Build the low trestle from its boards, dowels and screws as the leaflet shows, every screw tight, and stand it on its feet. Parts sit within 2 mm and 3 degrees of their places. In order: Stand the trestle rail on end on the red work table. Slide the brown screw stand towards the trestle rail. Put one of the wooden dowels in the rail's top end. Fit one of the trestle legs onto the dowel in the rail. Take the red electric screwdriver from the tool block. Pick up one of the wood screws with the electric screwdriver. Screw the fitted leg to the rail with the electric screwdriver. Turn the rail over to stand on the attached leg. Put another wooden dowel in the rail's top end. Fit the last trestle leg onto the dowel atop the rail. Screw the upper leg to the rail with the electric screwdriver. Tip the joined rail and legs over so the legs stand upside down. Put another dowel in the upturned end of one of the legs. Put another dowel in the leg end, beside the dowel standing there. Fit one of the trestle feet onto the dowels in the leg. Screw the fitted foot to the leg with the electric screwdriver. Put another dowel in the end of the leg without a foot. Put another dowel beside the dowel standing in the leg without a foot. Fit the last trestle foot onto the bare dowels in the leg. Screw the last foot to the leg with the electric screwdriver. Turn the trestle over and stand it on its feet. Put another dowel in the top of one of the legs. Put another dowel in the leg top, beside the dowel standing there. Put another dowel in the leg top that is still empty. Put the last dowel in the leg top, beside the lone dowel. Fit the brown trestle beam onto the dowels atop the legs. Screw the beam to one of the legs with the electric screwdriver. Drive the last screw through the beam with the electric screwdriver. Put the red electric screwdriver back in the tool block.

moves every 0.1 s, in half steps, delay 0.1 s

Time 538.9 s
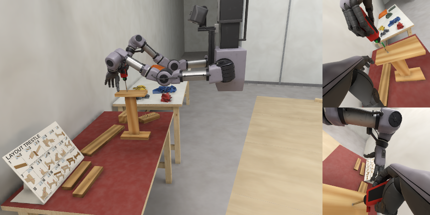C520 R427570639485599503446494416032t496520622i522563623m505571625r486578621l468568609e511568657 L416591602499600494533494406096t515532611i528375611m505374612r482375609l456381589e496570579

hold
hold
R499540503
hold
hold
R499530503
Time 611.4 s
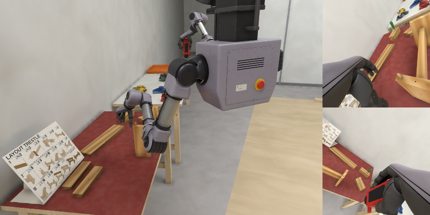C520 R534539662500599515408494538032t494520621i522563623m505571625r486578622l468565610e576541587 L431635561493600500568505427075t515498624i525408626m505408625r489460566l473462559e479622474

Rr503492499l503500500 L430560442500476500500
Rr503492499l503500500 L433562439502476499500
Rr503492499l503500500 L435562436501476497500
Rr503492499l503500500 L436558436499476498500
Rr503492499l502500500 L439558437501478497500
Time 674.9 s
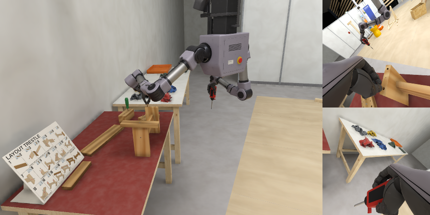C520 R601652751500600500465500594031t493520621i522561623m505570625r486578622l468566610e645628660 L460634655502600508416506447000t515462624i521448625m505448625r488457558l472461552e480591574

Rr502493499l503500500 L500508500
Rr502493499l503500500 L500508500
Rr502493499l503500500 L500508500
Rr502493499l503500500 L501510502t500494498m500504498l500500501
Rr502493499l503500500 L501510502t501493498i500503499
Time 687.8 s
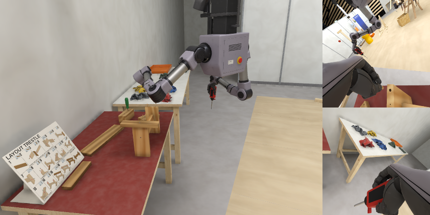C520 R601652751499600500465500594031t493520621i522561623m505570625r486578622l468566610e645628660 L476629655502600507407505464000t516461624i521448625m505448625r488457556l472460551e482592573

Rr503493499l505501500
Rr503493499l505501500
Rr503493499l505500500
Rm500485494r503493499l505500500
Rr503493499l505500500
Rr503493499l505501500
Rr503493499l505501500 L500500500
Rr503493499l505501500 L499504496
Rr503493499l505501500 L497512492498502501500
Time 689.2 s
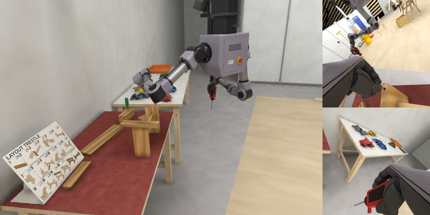C520 R601652751500600500465500594031t493520621i522562623m505570625r486578622l468565610e645628660 L476633652503600507406505465000t516461624i521448625m505448625r488457556l472460551e482591570

Rr503493499l505501499 L500512500
Rr503493499l505501499 L500510500
Rr503493499l505501500 L500508500
Rr503493499l505501500 L501508502
Rr503493499l505500500 L501508502
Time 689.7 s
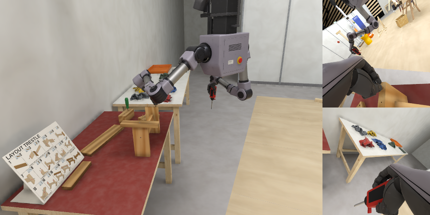C520 R601652751500600500465500594031t493520621i522561623m505570625r486578622l468566610e645628660 L476635652503600507406505465000t516461624i521448625m505448625r488457556l472460551e483593571

Rr503493499l505500500 L501508502
Rr503493499l505501500 L500508500
Rr503493499l505501500
Rr503493499l505501500 L501506502
Rr503493499l505501500 L501502502
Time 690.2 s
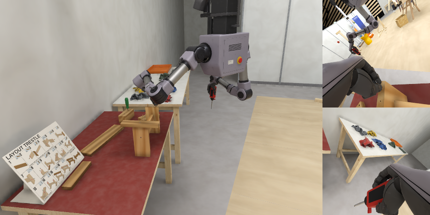C520 R601652751500600500465500594031t493520621i522561623m505570625r486578622l468566610e645628660 L476636652503600507406505465000t516461624i521448625m505448625r488457556l472460551e484594571

Rr503493499l505501500 L501500502
Rr503493499l505500500 L501498502
Rr503493499l505500500 L501496502
Rr503493499l505500500
Rr503493499l505501500 Lt500494498i500503499
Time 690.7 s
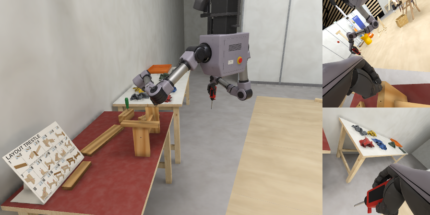C520 R601652751500600500465500594031t493520621i522562623m505570625r486578622l468566610e645628660 L476636652503600507406505465000t516461624i521448625m505448625r488457556l472460551e484594571

Rr503493499l505501500 Lt500493498i500504499
Rr503493499l505501500
Rr503493499l505501500
Rr503493499l505500500
Rr503493499l505500500
Rr503493499l505500499
Rr503493499l505501499
Rr503493499l505501500
Rr503493499l505501500 L501502502
Rr503493499l505501500 Lt500494498i500501499m500501499r500501501l500500501
Rr503493499l505501500 Lt500500499i500496500m500495500r500501505l500501504
Rr503493499l505501500 L498502501t499506500i501491500m500490500r500503509l501502506
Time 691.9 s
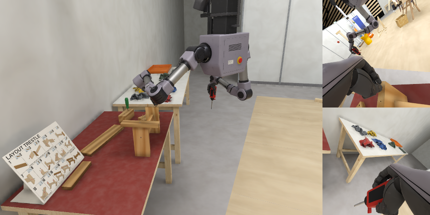C520 R601652751500600500465500594031t493520621i522561623m505570625r486578622l468566610e645628660 L476636652503600507406505465000t516462624i521448625m505448625r488458556l472460551e484594571

Rr503493499l505501500 Lt499507501i501491501m500490501l500501505
Rr503493499l505500500 Lt499507501i501493501m500493501r500501505l500501505
Rr503493499l505500500 Lt500503500i500497500
Rr503493499l505500500 Lt500501500m500499500
Rr503493499l505501500 Lr500500501
Rr503493499l505501500
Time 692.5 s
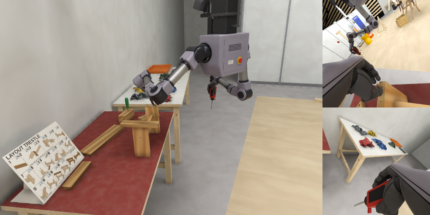C520 R601652751500600500465500594031t493520621i522561623m505570625r486578622l468566610e645628660 L476636652503600507406505465017t515469624i522437625m505437625r489460566l473462559e484594571

Rr503493499l505501500
Rr503493499l505501500
Rr503493499l505501500
Rr503493499l505500500 Lt500501500i500499500m500499500
Rr503493499l505500500 L501488502t500504500i500496500m500496500
Rr503493499l505500500 L501470502t500507500i501492500m500492500
Rr503493499l505501500 L500454500t500510500i501490500m500490500
Rr503493499l505501500 L500446500t500511500i501489500m500489500
Rr503493499l505501499 L500454500t500511500i501489500m500489500
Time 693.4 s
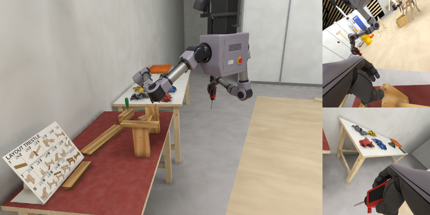C520 R601652751500600500465500594031t493520621i522562623m505570625r486578622l468566610e645628660 L476630652503600507406505465035t515478625i523428625m505428625r489460566l473462559e481590570

Rr503493499l505501499 L500468500t500511500i501489500m500489500
Rr503493499l505501500 L500484500t500511500i501490500m500490500
Rr503493499l505501500 L500492500t500511500i501490500m500490500
Rr503493499l505500500 Lt500509500i501492500m500492500
Rr503493499l505500500
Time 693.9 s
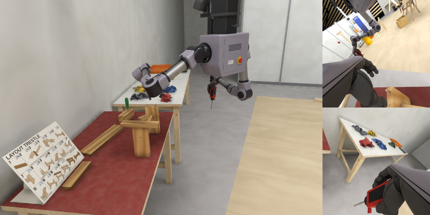C520 R601652751500600500465500594031t493520621i522561623m505570625r486578622l468566610e645628660 L476624652503600507406505465069t515495625i524411625m505411625r489460566l473462559e477583568

Rr503493499l505501500
Rr503493499l505501500 B499502500
Rr503493499l505501500 B495507500
Rr503493499l505501500 B491514500
Rr503493499l505501500 B487522500
Rr503493499l505500500 L499500498 B482529500
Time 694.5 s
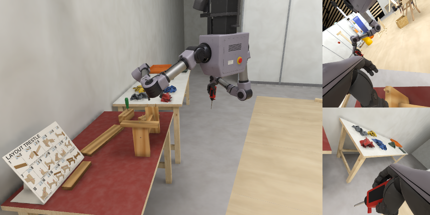C520 R600652749500600500465500594031t493520621i522561623m505570625r486578622l468566610e644628657 L475624650503600507406505465076t515499625i525408625m505408625r489460566l473462559e476583566

Rr503493499l505500500 B478535500
Rr503493499l505500500 B475540500
Rr503493499l505501500 B472545500
Rr503493499l505501500 B468551500
Rr503493499l505501500 B466554500
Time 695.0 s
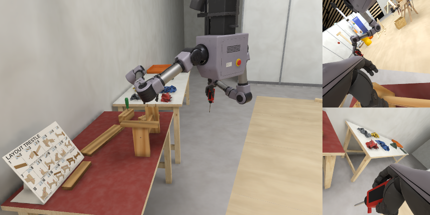C520 R592652729500600500465500594031t493520621i522562623m505570625r486578622l468566610e635628636 L466624629503600507406505465076t515499625i525408625m505408625r489460566l473462559e468583545

Rr503493499l505501500 B464558500
Rr503493499l505500500 B462561501
Rr503493499l505500500 B462562501
Rr503493499l505500500 B460564500
Rr503493499l505501499 B461563500
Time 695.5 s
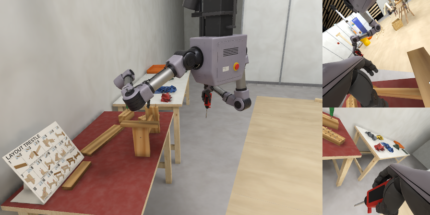C520 R578652696500600500465500594031t493520621i522562623m505570625r486578622l468566610e621628604 L452624596503600507406505465076t515499625i525408625m505408625r489460566l473462559e454583512

Rr503493499l505501499 B462562500
Rr503493499l505501500 B462561500
Rr503493499l505501500 B463559500
Rr503493499l505501500 B465555500
Rr503493499l505500500 B467553500
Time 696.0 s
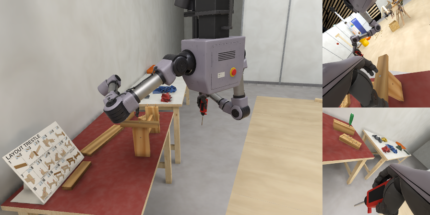C520 R563653660499600500465500594031t493520621i522561623m505570625r486578622l468566610e607628569 L438624561503600507406505465076t515499625i525408625m505408625r489460566l473462559e439583477

Rr503493499l505501500 B471547500
Rr503493499l505501500 B473544500
Rr503493499l505501500 B477538500
Rr503493499l505501500 B480532501
Rr503493499l505500500 B485524501
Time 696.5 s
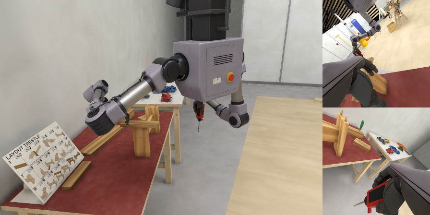C520 R552653634500600500465500594031t493520621i522561623m505570625r486578622l468566610e596628542 L427624534503600507406505465076t515499625i525408625m505408625r489460566l473462559e428583451

Rr503493499l505500500 B489518500
Rr503493499l505500500 B493511499
Rr503493499l505501500
Rr503493499l505501500
Rr503493499l505501500
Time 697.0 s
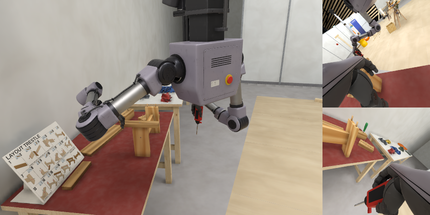C520 R548653625500600500465500594031t493520621i522561623m505570625r486578622l468566610e592628533 L423624525503600507406505465076t515499625i525408625m505408625r489460566l473462559e425583442

Rr503493499l505501500
Rr503493499l505501500
Rr503493499l506500500
Rr503493499l506500500
Rr503493499l506500499
Rt517547483r503493499l505501499
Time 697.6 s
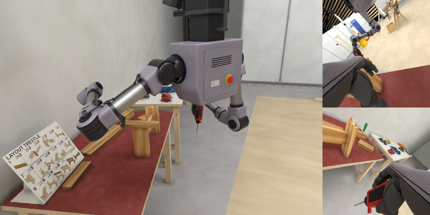C520 R548652625500600500465500594031t493520621i522562623m505570625r486578622l468565610e592628534 L423624526503600507406505465076t515499625i525408625m505408625r489460566l473462559e425583442

Rr503493499l505502500
Rr503493499l505502500
Rr503493499l505501500 L496504499500496500500
Rr503493499l506500500 L489510500500488500500
Rr503493499l506500500 L481516500500476500500
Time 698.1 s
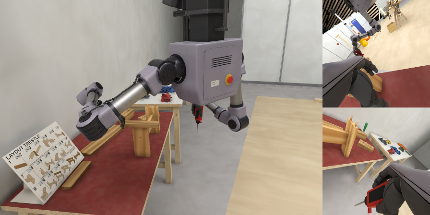C520 R548652625500600500465500594031t492520621i522561623m505570625r486578622l468566610e592628533 L423624526503600507407505463076t515499625i525408625m505408625r489460566l473462559e425582442

Rr503493499l506500500 L475522501499468498500
Rr503493499l505501500 L470528500499464498500
Rr503493499l505501500 L468530501499460498500
Rr503493499l505501500 L468528501500460500500
Rr503493499l505500500 L468528501500462500500
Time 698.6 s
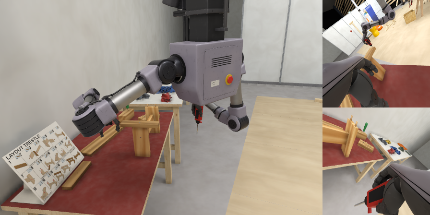C520 R548652625500600500465500594031t492520621i522561623m505570625r486578622l468566610e592628533 L416631526502600506423506437076t515499625i525408625m505408625r489460566l473462559e424575436

Rr503493499l505500500 L468528501500462500500
Rr503493499l505500500 L468530501500460500500
Rr503493499l505501500 L468530499500460500500
Rr503493499l505501500 L468530501500460500500
Rr503493499l505501500 L469528503499460498500
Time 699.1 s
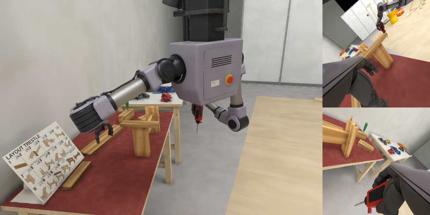C520 R548652625500600500465500594031t492520621i522561623m505570625r486578622l468566610e592628533 L407638525501600506449506414076t515499625i525408625m505408625r489460566l473462559e424570432

Rr503493499l505500500 L469530503499460498500
Rr503493499l505500500 L468530501500462500500
Rr503493499l505500500 L468530501500460500500
Rr503493499l505501499 L468528501498460501500
Rr503493499l505501499 L470528500498460501500
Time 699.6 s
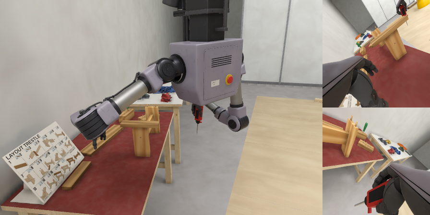C520 R548652625500600500465500594031t492520621i522561623m505570625r486578622l468566610e592628533 L399646526500600506483505402076t515499625i525408625m505408625r489460566l473462559e428576431

Rr503493499l505501500 L468528501500460500500
Rr503493499l505501500 L468530499500460500500
Rr503493499l505500500 L468530501498462501500
Rr503493499l505500500 L468530501498462501500
Rr503493499l505501500 L468530501498460501500
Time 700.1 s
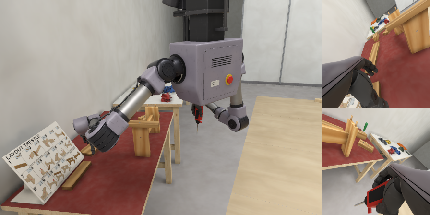C520 R548652625500600500465500594031t492520621i522561623m505570625r486578622l468566610e592628533 L391653525499600504518504402076t515499625i525408625m505408625r489460566l473462559e436589432

Rr503493499l505501500 L468530501500460500500
Rr503493499l505501500 L468528501500460500500
Rt518547483r503493499l505500500 L468528501498460501500
Rr503493499l505500500 L468530501498460501500
Rr503493499l505500500 L468530501498460501500
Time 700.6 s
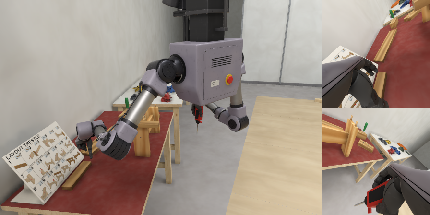C520 R548652625500600500465500594031t493520621i522561623m505570625r486578622l468566610e592628533 L382661525499600503552503414076t515499625i525408625m505408625r489460566l473462559e445603439

Rr503493499l505501500 L468530501498460501500
Rr503493499l505501500 L467528501498460501500
Rr503493499l505501500 L469528503497462499500
Rr503493499l505500500 L467530501497460499500
Rr503493499l505500500 L467530501498460501500
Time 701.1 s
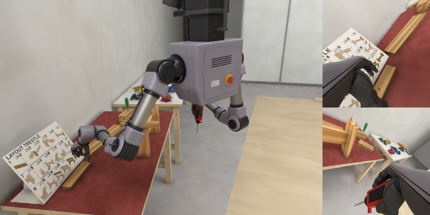C520 R548652625500600500465500594031t493520621i522561623m505570625r486578622l468566610e592628533 L374668525500600502578501438076t515499625i525408625m505408625r489460566l473462559e451613450

Rr503493499l505500500 L468528501498460501500
Rr503493499l505501500 L468528501498460501500
Rr503493499l505501500 L467530501498460501500
Rr503493499l505501500 L469526503497464499500
Rr503493499l505500499 L475522501497468499500
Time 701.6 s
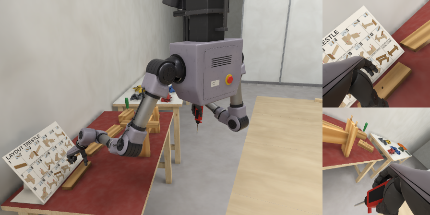C520 R548652625500600500465500594031t493520621i522561623m505570625r486578622l468566610e592628533 L366676525500600501595500469076t515499625i525408625m505408625r489460566l473462559e453618465

Rr503493499l505500499 L479518501498476501500
Rr503493499l505501500 L487512500498484501500
Rr503493499l505502500 L494506500500492500500
Rr503493499l505501500 L498502501500496500500
Rr503493499l505500500
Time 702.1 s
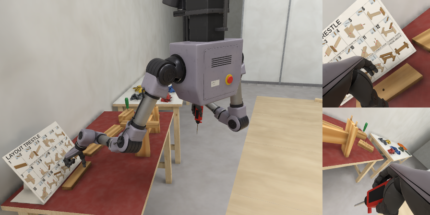C520 R548652625500600500465500594031t493520621i522561623m505570625r486578622l468566610e592628533 L362680525501600500599500484076t515499625i525408625m505408625r489460566l473462559e451619473

Rt519547483r503493499l505500500
Rr503493499l505500500
Rr503493499l505501500
Rr503493499l505501500
Rr503493499l505501500
Rr503493499l505501500 Lt500501500i500501500
Rr503493499l505501500 L497512499t500497500i500503500m500503500
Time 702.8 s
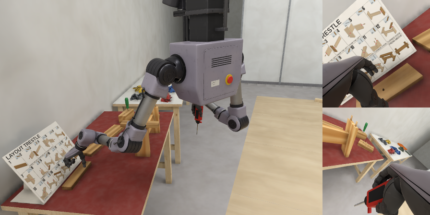C520 R548652625500600500465500594031t493520621i522562623m505570625r486578622l468566610e592628533 L362680525500600500599500485076t515499625i525408625m505408625r489460566l473462559e452619474

Rr503493499l505501500 L497532499501500502500t501494500i500504500r500500499
Rr503493499l505500500 L499548498t501477499i499511500m500511499r500500497l500500498
Rr503493499l506500500 L500558500t500500499i500501500m500501500r500500501l500501500
Rr503493499l506500500 L500550500t500505500i500497500m500498500r500500501l500500501
Rr503493499l505501500 L501536502l500500501
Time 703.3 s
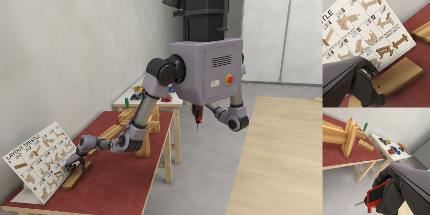C520 R548652625500600500465500594031t493520621i522562623m505570625r486578622l468565610e592628533 L361690525500600500599500485059t515489624i524414625m505414625r489460566l473463559e452620477

Rr503493499l505501500 L500516500t500504500
Rr503493499l505501500
Rr503493499l505501500 L500502500
Rr503493499l505501499 Li500501500
Rr503493499l506501499 Lt500496500i500504500m500504500
Rr503493499l506501500 Lt500495500i499505500m500505500
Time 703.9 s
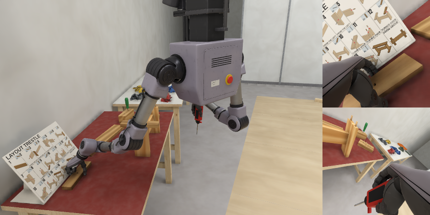C520 R548652625500600500465500594031t493520621i522562623m505570625r486578622l468566610e592628533 L361693525500600500599500485070t515496624i524411625m505411625r489460566l473462559e452620480

Rt518547483r503493499l505501500 Lt500495500i499505500m500505500
Rr503493499l506501500 Lt500495500i499505500m500505500
Rr503493499l506501500 Lt500495500i500505500m500505500
Rr503493499l506501500 Lt500496500i500505500m500505500
Rr503493499l506501500 Lt500501500i500505500m500505500
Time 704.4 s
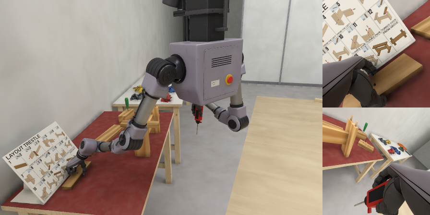C520 R548652625500600500465500594031t493520621i522561623m505570625r486578622l468566610e592628533 L361693525500600500599500485055t515489624i524419625m505419625r489460566l473462559e452620480

Rr503493499l506501500 Lt500489499i500505500m500505499r500500499
Rr503493499l506501500 Lt502469494i499513498m500512497r500500497l500500498
Rr503493499l506500500 Lt504452485i498521496m500520494
Rr503493499l506500500 Lt505451483i498523495m500522493r500500497l500500497
Rr503493499l506501500 Lt506450481i498526493m500525491r500500497
Rr503493499l506501500 Li498527493l500500498
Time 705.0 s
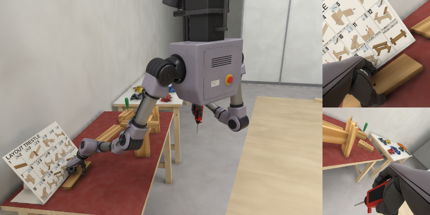C520 R548652625500600500465500594031t493520621i522561623m505570625r486578622l468565610e592628533 L362693525500600500599500485049t514486624i523421625m505421625r489460563l473462557e452620480

Rr503493499l506501500 Lr500500497l500500498
Rr503493499l506501500 Ll500500498
Rr503493499l506501500 L500486500m500525492r500499497l500499498
Rr503493499l506501499 L500464500
Rr503493499l506500499 L501438508500504500500r500499498l500499498
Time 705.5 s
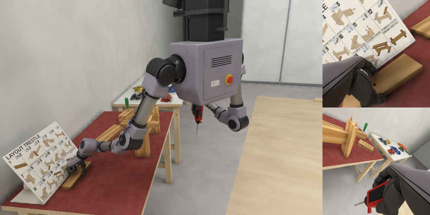C520 R548652625500600500465500594031t493520621i522561623m505570625r486578622l468566610e592628533 L362693525500600500599500485049t514485624i523421625m505421625r489460559l473462554e452620480

Rr503493499l506501500 L500416519500510500500
Rr503493499l506501500 L506414540500520500500
Rr503493499l506501500 L512422562499530498500r500499499l500499499
Rr503493499l506501500 L516436573499536498500
Rr503493499l506501500 L517438577499538498500
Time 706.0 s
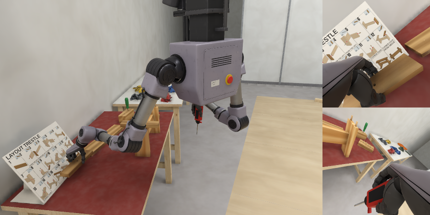C520 R548652625500600500465500594031t493520621i522561623m505570625r486578622l468565610e592628533 L363675532500600500596500472049t514485624i523421625m505421625r488458556l472461552e451619475

Rr503493499l506501500 L518440574499536498500
Rr503493499l506501500 L516440575501536497500
Rr503493499l506501500 L518440574501538497500
Rr503493499l506501500 L518438574499540498500
Rr503493499l506501500 L517442566499536498500
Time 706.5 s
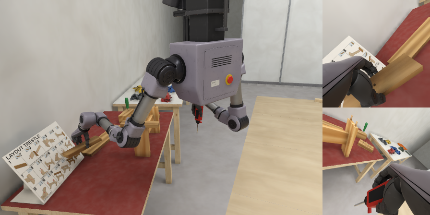C520 R548652625500600500465500594031t493520621i522561623m505570625r486578622l468566610e592628533 L368659551501600500581499442049t514485624i523421625m505421625r488458556l472460551e448618484

Rr503493499l506501500 L515450558501530497500
Rr503493499l506500500 L511462543501522497500
Rr503493499l506500500 L508474529500514500500
Rr503493499l506501500 L504486516500508500500
Rr503493499l506501500
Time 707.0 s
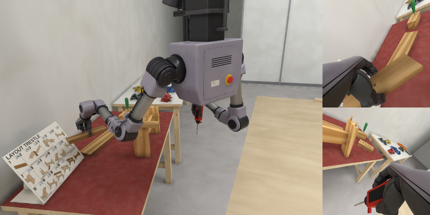C520 R548652625500600500465500594031t493520621i522561623m505570625r486578622l468565610e592628533 L371648565502600499565498424049t514485624i523421625m505421625r488458556l472460551e445615494

Rr503493499l506501500 L500498500
Rr503493499l506501499 L500498500
Rt517547483r503493499l506501499
Rr503493499l506501500 B500497500
Rr503493499l506501500 B501488500
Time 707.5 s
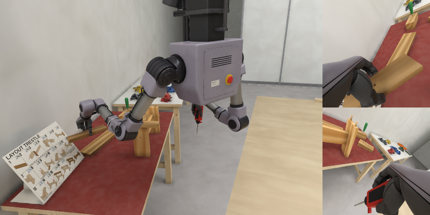C520 R548652625500600500465500594031t493520621i522561623m505570625r486578622l468566609e592628533 L372647565502600499564498423049t514485624i523421625m505421625r488458556l472460551e445614494

Rr503493499l506501500 B503476500
Rr503493499l506500500 Lt508451481r500499500 B505464500
Rr503493499l506501500 B506453500
Rr503493499l506501500 B507444500
Rr503493499l506501500 B507438501
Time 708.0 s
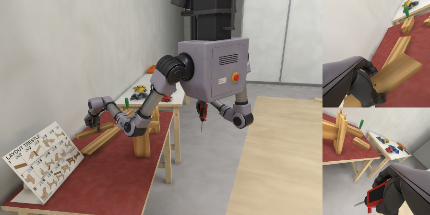C520 R560653636499600500465500594031t493520621i522561623m505570625r486578622l468566610e602628543 L384647576502600499564498423049t516486625i523421625m505422625r488457556l472460551e455614504

Rr503493499l506501500 B508435501
Rr503493499l506501500 B508432500
Rr503493499l506500500 B508434500
Rr503493499l506500500 B508436500
Rr503493499l506500500 Lt504450481 B507441501
